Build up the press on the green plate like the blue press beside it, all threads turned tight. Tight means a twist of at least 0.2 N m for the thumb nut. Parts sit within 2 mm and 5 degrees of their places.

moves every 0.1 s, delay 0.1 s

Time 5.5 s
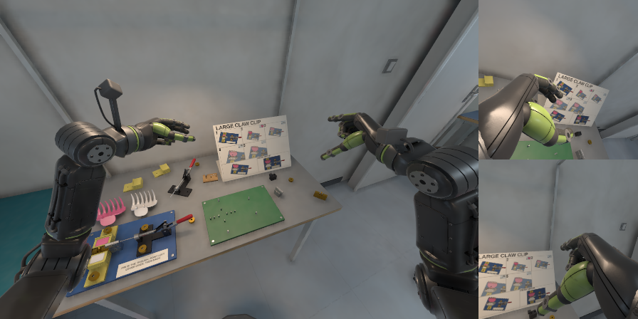C539 R562559340459567562525444579072t515488623i516606624m506544575r490540566l479539560e609605263 L467559350584541534541491409054t515489624i524420625m506419625r490460567l479461560e405600278 E497539

R514559486492481468500 L569510510493517508500t501488499i499507500m500507499r500500498l500500498
R515558483493480470500 L569512506494517510500t500499500i499500500m501500500r500499500l500500499
R515557479493478472500 L569513502494516512500i500498500e538475527
R515556475492476472500 L569515499495515514500m500496500r500500501l500500501e530463526
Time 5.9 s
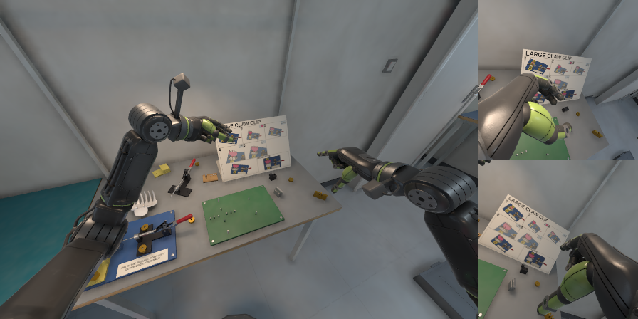C539 R569586334481588544477453585072t515488623i516606624m506544575r490540566l479539560e619602243 L497565354585553507518484403041t516480624i523424625m506425625r490460565l479461559e421593292 E497539

R514551475492475475500 L567520499497513519500e533455525
R512542477494477480500 L564524500499512524500
R508530481495482486500 L555524502501509527500
R505519487497488491500 L541522506504506528500e547456509
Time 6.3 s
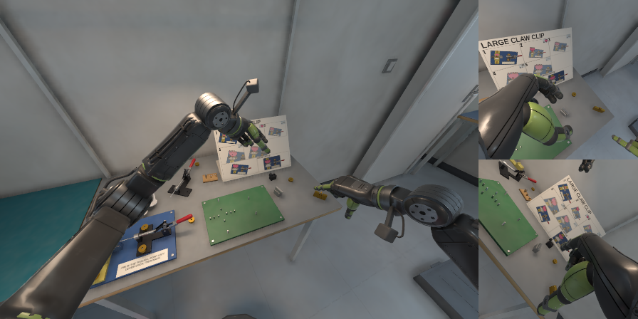C539 R575609324502595531435477573072t515488623i516606624m506544575r490540566l479539560e623596230 L525574353566574487502481402049t515485624i524421625m506421625r490460567l479461560e438576302 E497539

R501509493498493495500 L524515508506503523500e531455505
R498502496 L508506509505500515500e520465502
R498499498500500499500 L501501506504499508500e511480500
hold
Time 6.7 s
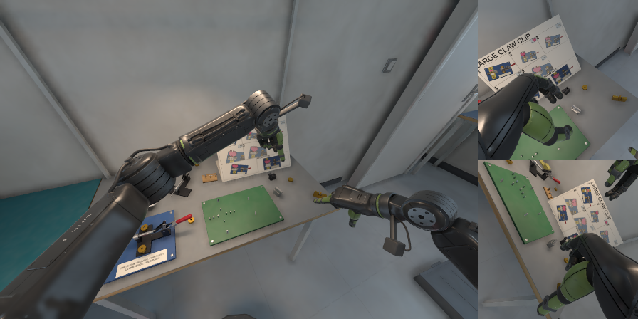C539 R577615320506596528425486565072t515488623i516606624m506544575r490540566l479539560e623594228 L536582356539591489501487401050t515485624i524421625m506421625r490460567l479461560e451560305 E497539

hold
R499498499 L499499498500500500500
hold
L499499499 B502499501
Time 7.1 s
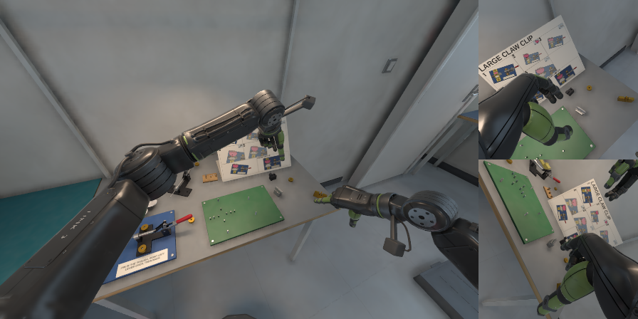C539 R577615320507596528426486565072t515488623i516606624m506544575r490540566l479539560e624594228 L537583357534593491503490401050t515485624i524421625m506421625r490460567l479461560e453558305 E497539

L499498499 B509496505
R499499500 B518492509
B527488514
B535485518
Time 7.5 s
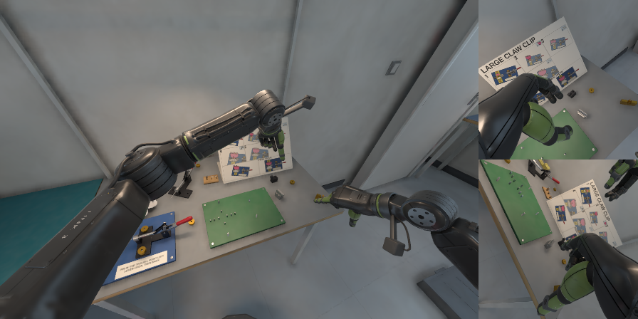C539 R577614321507595529426486565072t515488623i516606624m506544575r490540566l479539560e624594230 L537582358535593492503490401050t515485624i524421625m506421625r490460567l479461560e454558307 E497539

B542482521
B548479524
B553478527
B556477529
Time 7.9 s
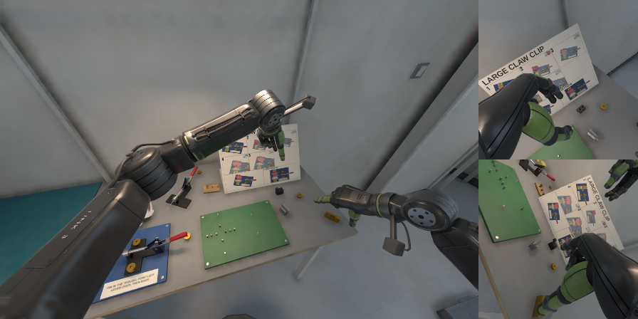C539 R577615321507596528426486565072t515488623i516606624m506544575r490540566l479539560e623594225 L537583358534593491503490401050t515485624i524421625m506421625r490460567l479461560e453558303 E497539

B557476529
B557476529
B556477529
B554477528
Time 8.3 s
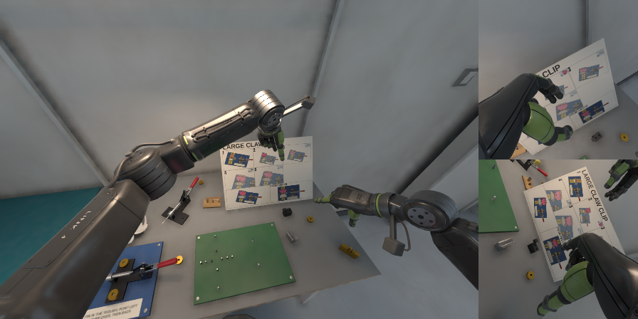C539 R577615320507596528426486565072t515488623i516606624m506544575r490540566l479539560e622594224 L536583357534593491503490401050t515485624i524421625m506421625r490460567l479461560e452558302 E497539

B549479525
B544481523
B537484519
B530487515
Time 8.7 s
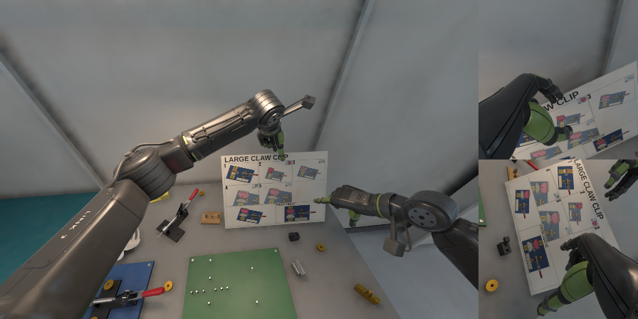C539 R577615320507596528426486565072t515488623i516606624m506544575r490540566l479539560e622594224 L536583357534593491503489401050t515485624i524421625m506421625r490460567l479461560e452558302 E497539

B522491511
B513495507
hold
hold
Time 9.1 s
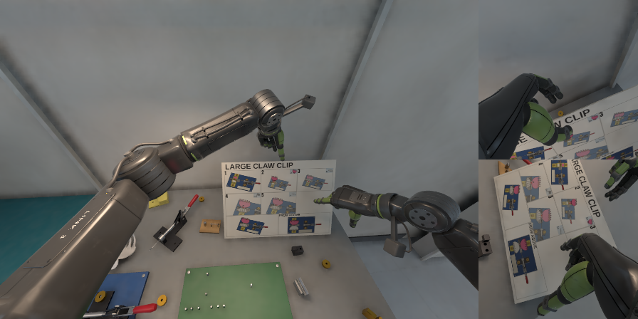C539 R576615319507596528426486565072t515488623i516606624m506544575r490540566l479539560e623594226 L536583356534593491503489401050t515485624i524421625m506421625r490460567l479461560e452557303 E497539

hold
hold
hold
hold
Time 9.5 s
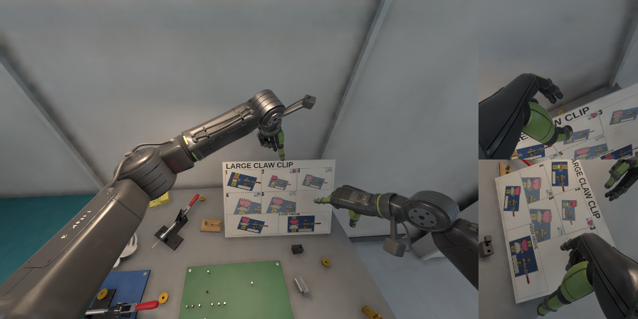C539 R577615320507596528426486565072t515488623i516606624m506544575r490540566l479539560e624594229 L537582357535593491503490401050t515485624i524421625m506421625r490460567l479461560e453558305 E497539

hold
hold
hold
hold
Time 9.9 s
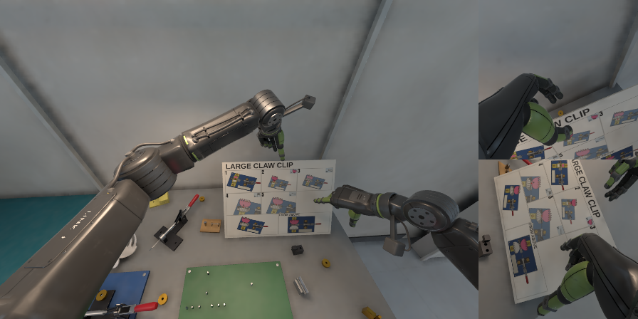C539 R577615320507596528426486565072t515488623i516606624m506544575r490540566l479539560e624594228 L537583357534593491503490401050t515485624i524421625m506421625r490460567l479461560e453558304 E497539

L499505499t500494500i500505500m500505500
L499511499e498502500
L499518499i500505500e495501500
L499522499t500496500r500500499e495501500
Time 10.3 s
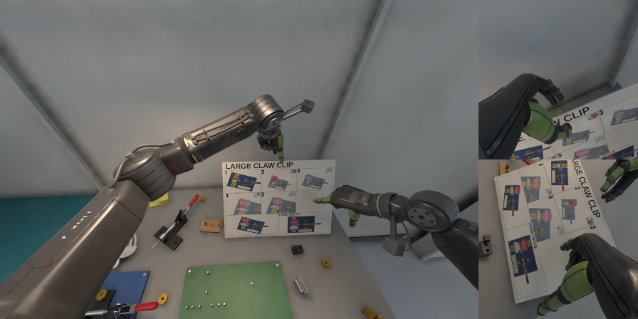C539 R577615320507596528426486565072t515488623i516606624m506544575r490540566l479539560e624594228 L537586357534593491503490401041t515481624i524425625m506425625r490460567l479461560e452558305 E497539

L499524499t501488498i500506499m500505499r500500497l500500498e496501500
L499523499499501500500t500496500i500503500m500502500r500500499l501500500e498501500
L499519499t500503500i500499500m500500501r500500501l500500501e499499500
L498514499m500498501l500500501
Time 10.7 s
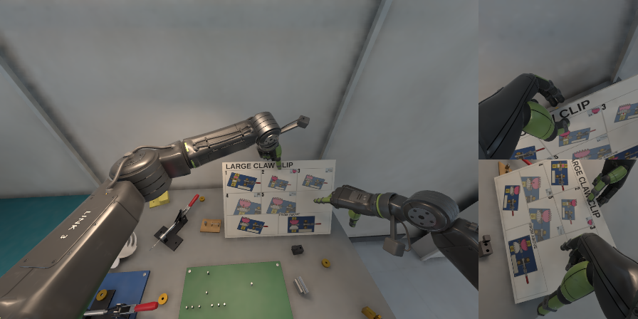C539 R577615320507596528426486565072t515488623i516606624m506544575r490540566l479539560e624594228 L537597357534593490502489401030t516473624i524429625m506428625r490460565l479461559e450559305 E497539

L498507499i500498500
hold
hold
Lr499500503
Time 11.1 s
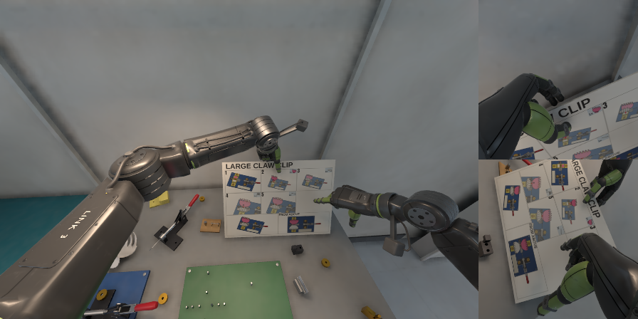C539 R577615320507596528426486565072t515488623i516606624m506544575r490540566l479539560e624594229 L537598358534594490502489401038t515479624i524427625m506427626r491460564l479461559e450558305 E497539

Lt500495500i500505500m500505500
hold
Li500505500m500505500
Lt500496500i500505500m500505500
Li500505500m500505500
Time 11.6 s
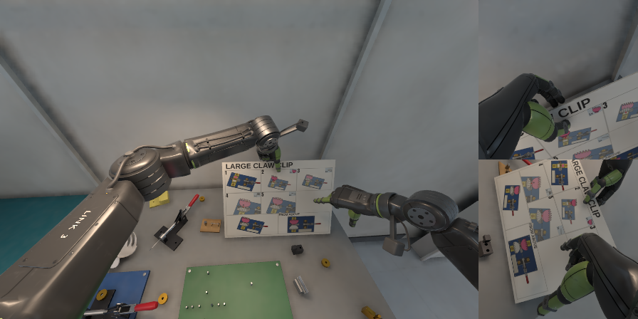C539 R577615321507596528426486565072t515488623i516606624m506544575r490540566l479539560e624594229 L537598358533594490502489401028t515475624i524431625m506431626r490460563l479461559e450558305 E497539

Lt500496500i500505500m500505500
Lt500496500i500505500m500506500
Lt500501500i500505500m500506500
Li500505500m500506500
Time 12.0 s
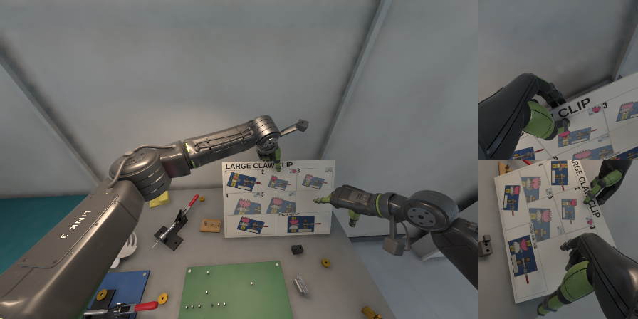C539 R577615321507596528426486565072t515488623i516606624m506544575r490540566l479539560e624594229 L537598358533594490502489401020t515472625i524437625m506438626r490460563l479461559e450558305 E497539

Li500505500m500506500
Li500505500m500506500
Li500505500m500506500
Li500506500
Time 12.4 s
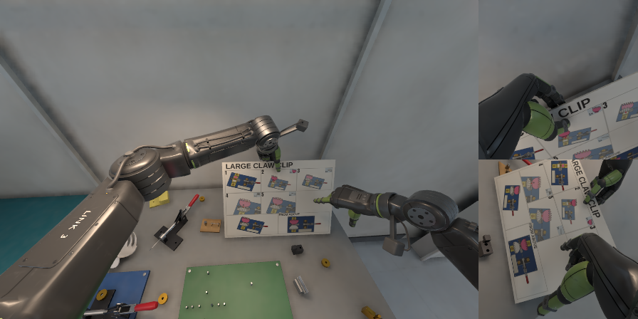C539 R577615321507596528426486565072t515488623i516606624m506544575r490540566l479539560e624594229 L537598358533594490502489401015t515474624i524443626m506444626r490460563l478461559e450558305 E497539

Lt500495500i500502500m500502499r500499502
Lt500490498i499503498m500503498r500499500l500500498
Lt500489498i499503498m500503498r500499498l501500497
Lm500503499r500499497
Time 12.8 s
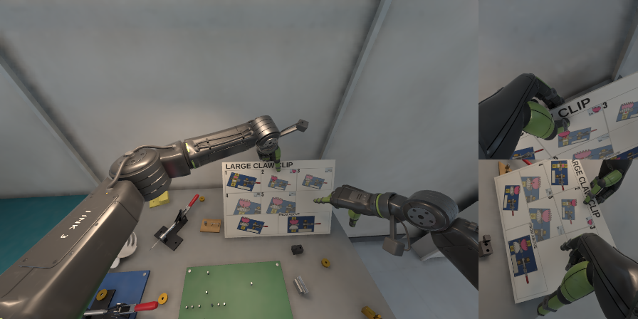C539 R577615321507596528426486565072t515488623i516606624m506544575r490540566l479539560e624594229 L537599358533594490502489401008t515472625i523449625m506450625r490460563l478461559e450558305 E497539

L498504498500499499500i500501500l501499497
Lr500499497
Ll500500498
Lr500500498l500500498
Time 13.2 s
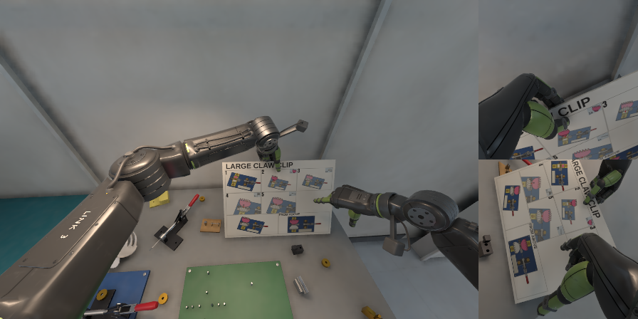C539 R577615321507596528426486565072t515488623i516606624m506544575r490540566l479539560e624594229 L537599357534594490501489401003t516470624i523451624m506452624r490458560l479460555e450559305 E497539

Ll500499498
hold
Ll500499499
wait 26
R500499499 L499503499
R504498495500501500500 L499500495e498495500
R510496489499502499500 L499497488e496490501
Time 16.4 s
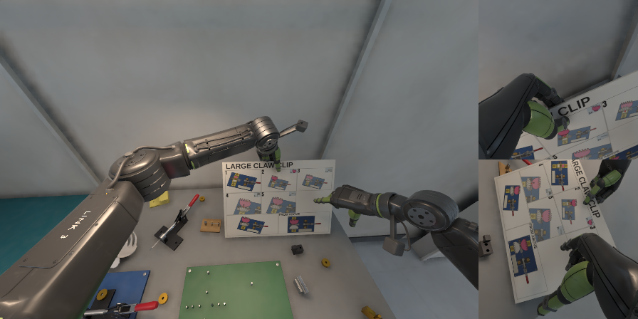C539 R577615321507596528426486565072t515488623i516606624m506544575r490540566l479539560e624594229 L537599357534593490502489401003t516470624i523451624m506453624r490457558l478459553e450559305 E497539

R519493480499504498500 L500492478t500493499i500501500m500501500e493485500
R527492471499506498500 L500488468i500502500e492485500
R534494465498507498500 L500487462i499503499m500503499e493490500
R536498463498507497500 L500487461i499505499m500504498
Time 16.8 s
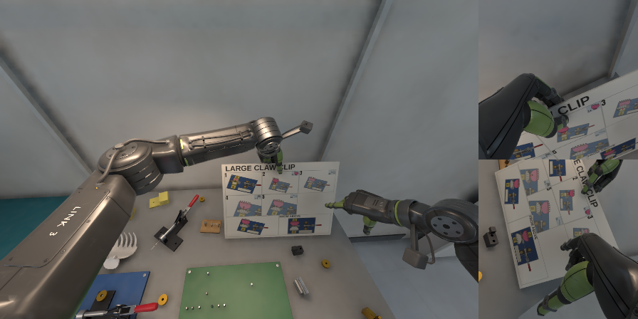C539 R585613312510596527429488570072t515488623i516606624m506544575r490540566l479539560e621597218 L537596349534594490502489401001t516466624i523450625m506452625r490457557l478459553e446553305 E497539

R535502465498507497500 L500483465t500495499m499505498
R532505469498506497500 L500477472
R524505478498504498500 L500466484i499502499
R514503486498503499500 L497459493i499502499m500504498
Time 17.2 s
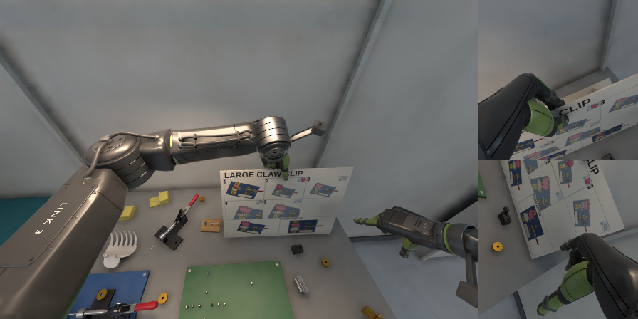C539 R601613298516596523436492577072t515488623i516606624m506544575r490540566l479539560e613602204 L537588336534594490502489401000t516467624i523452625m506452625r490458557l478459552e444549305 E497539

R506501493 L489458496e494476496
L478462496
R499499498500500499500 L460476495
L446490494
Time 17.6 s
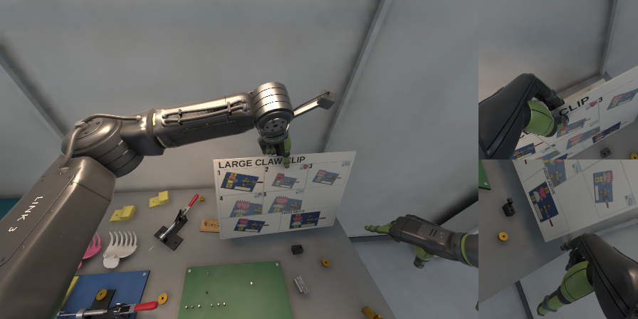C539 R605615295517596521438494579072t515488623i516606624m506544575r490540566l479539560e610603201 L534574334534594490502489401000t516467625i523451625m506453625r490458558l478459552e440540304 E497539

R498498499 L439497493
L439499493
L440499493
L440499492
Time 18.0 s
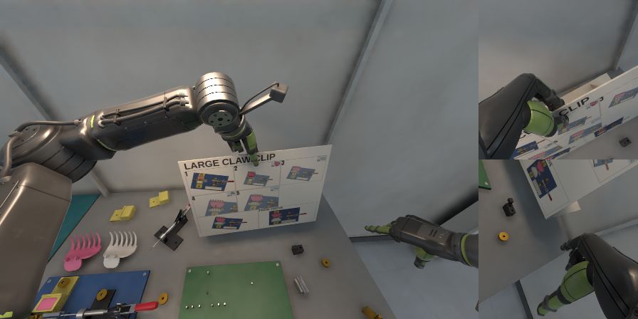C539 R605615294518596521438494578072t515488623i516606624m506544575r490540566l479539560e611602201 L509570332535593491502489401000t516467625i523451625m506453625r490458558l478459552e418542299 E497539

L440498492
L440498493
L439499493
L440499493
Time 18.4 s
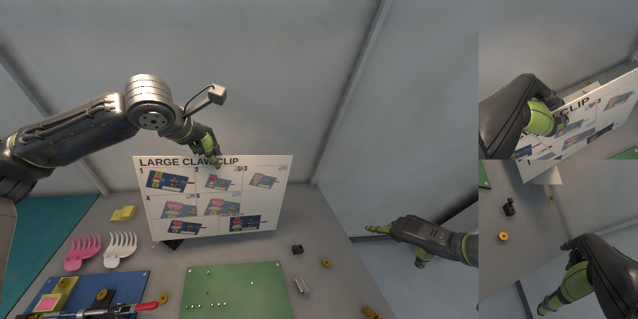C539 R605615295518596521438494579072t515488623i516606624m506544575r490540566l479539560e611603201 L486570329534593491502489401000t516467625i523451625m506453624r490458558l478459552e396547288 E497539

L439498493
L440498493
L440499492
L441498493e474504454
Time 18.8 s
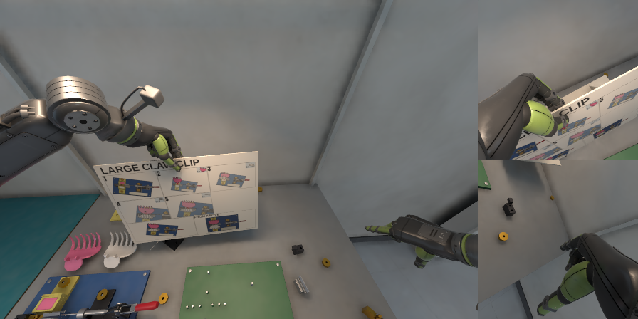C539 R605615295518596521438494579072t515488623i516606624m506544575r490540566l479539560e611603201 L457570327534593491502489401000t516467625i523451625m506453625r490458558l478459552e379552270 E497539

L448498494e481501460
L457498495
L471499496
L482499498
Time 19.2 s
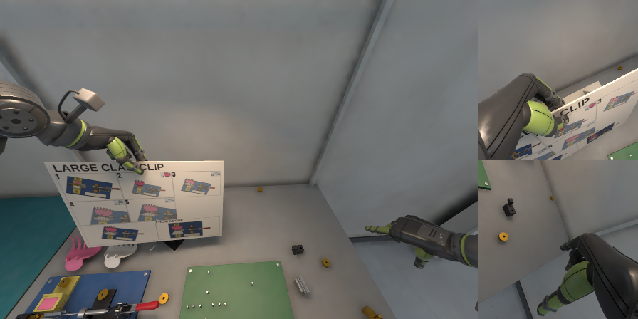C539 R606615295518596521438494579072t515488623i516606624m506544575r490540566l479539560e611603201 L435570325535593491502489401000t516467625i523451625m506453624r490458558l478459552e371554253 E497539

L493499499
L498498500
hold
hold
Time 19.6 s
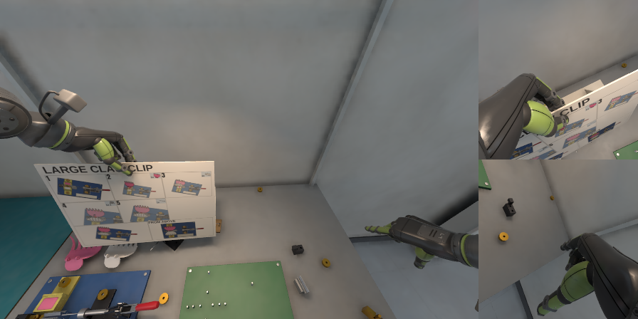C539 R606615295518596521438494579072t515488623i516606624m506544575r490540566l479539560e611603201 L430570324534593491502489401000t516467625i523451625m506453625r490458558l478459552e369554250 E497539

hold
hold
L500498499
hold
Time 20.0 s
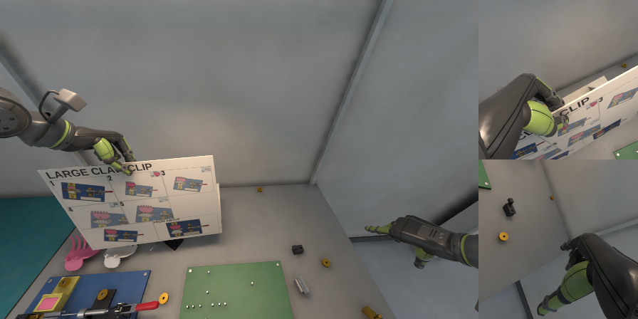C539 R605615295518596521438494579072t515488623i516606624m506544575r490540566l479539560e611603201 L430570324534593491502489401000t516467625i523451625m506453625r490458558l478459552e369554250 E497539

Lt502494498i499504498
hold
hold
R494501506500497500500t500511501i500489501
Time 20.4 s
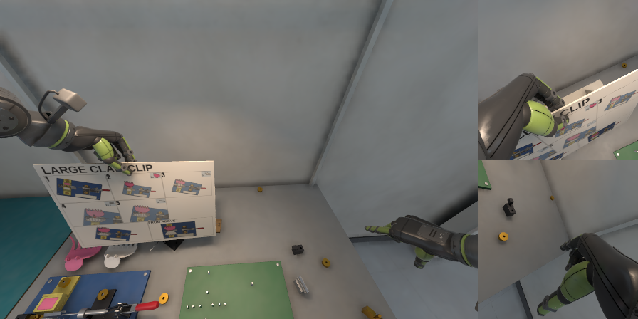C539 R605615295518596521438494579072t515488623i516606624m506544575r490540566l479539560e611603201 L430570324534593491502489401000t516467624i523451625m506453625r490458558l478459552e370554250 E497539

R486504514500494500500
R474508527500490501500t500514501i500487501
R465512537501486501500t500512500i500487500
R460514543501483500500t500513500i500487500
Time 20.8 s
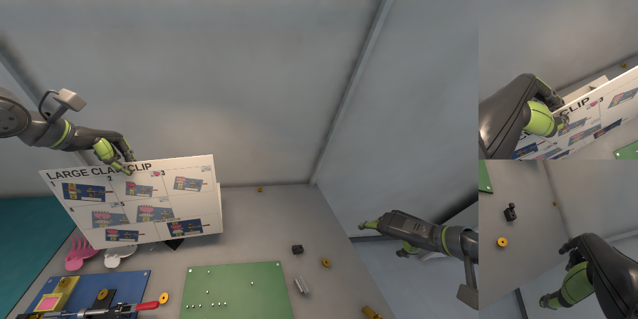C539 R599617301516596523432494573054t515499624i516594625m506544575r490540566l479539560e615601207 L430570324534593491502489401000t516467624i523452625m506453625r490458558l478459552e369554250 E497539

R458514544502482500500t500513500i500488500
R459513542502484500500t500503500i500498500m500500499e515488552
R462513539502485500500i500499500e506495552
R463512538503485500500t500502500i500497500e495506552
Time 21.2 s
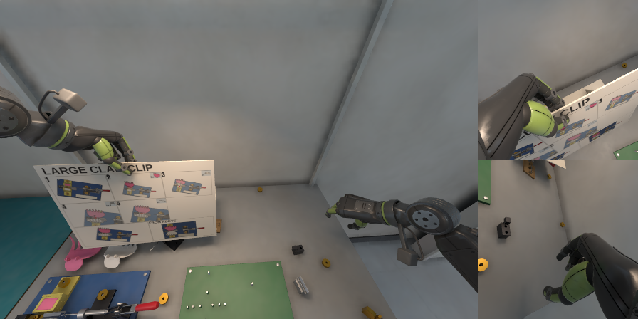C539 R582623320510596527416494554033t515513624i516579625m506544575r490540566l479539560e624595228 L430570324534594491502489401000t516467624i523451625m506453624r490458558l478459552e369554249 E497539

R463512538504485501500e483518550
R461512539504484500500t500504500e473525550
R458513541504483500500i500498500 Lt500494498i500502499
R456514543505482499500t500507499i500493499m500500498r500501498l500500498
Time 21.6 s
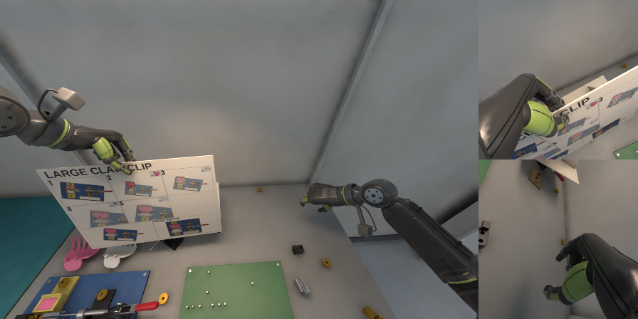C539 R566629337504595532406493533031t515515624i516577625m506544574r490540566l479539560e618601250 L430570324534594491502489401000t516467624i523452625m506453625r490458558l478459552e369554250 E497539

R457514543505483499500t500502500i500498500m500500501r500500499l500500499
R457514543506483498500i500502500m500500501r500500501
R457514543506483498500r500500501l500500501
R458513543506483498500t500499500i499502500
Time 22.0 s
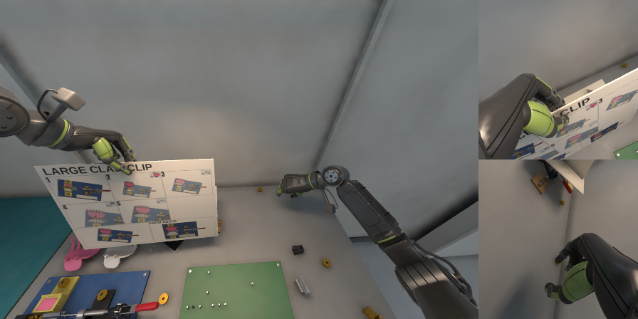C539 R547635356498593538400494508026t515518624i516574625m506543574r490540565l479539559e601607272 L430570324534593490502489401000t516467624i524451625m506453625r490458558l478459552e370554249 E497539

R459513542507484498500
R465512535506487498500
R475508524505491498500
R487503513503495499500
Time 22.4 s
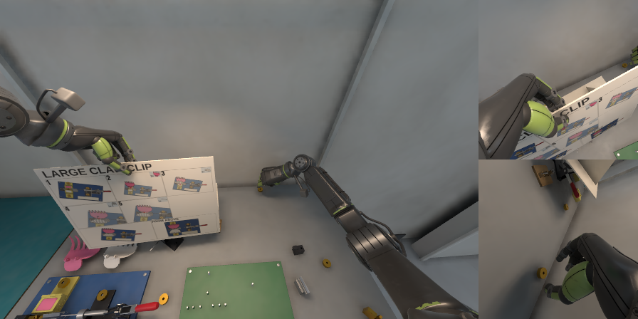C539 R532641372492590543401498486028t515517624i515577625m506543574r490540566l479539560e581604289 L430570324534593491502489401000t516467624i524451625m506453625r490458558l478459552e370554249 E497539

R496501505502498500500
R499500501501499500500
hold
hold
